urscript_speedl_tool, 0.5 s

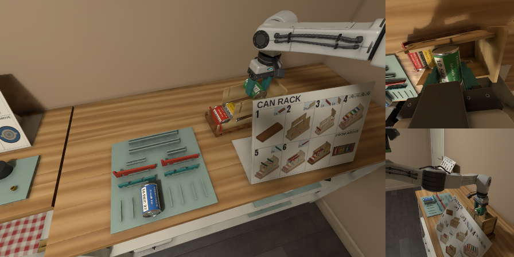R 246 436 532, 0 100 0, 95 0 32, 54. Base. Camera 605, 0 79 62, 100 0 0

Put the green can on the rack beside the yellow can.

speedl(in_tool([-0.002, 0.000, 0.119, 0.00, 0.00, 0.00]), a=5)
rq_move(142)
set_base([0.000, 0.000, 0.000])
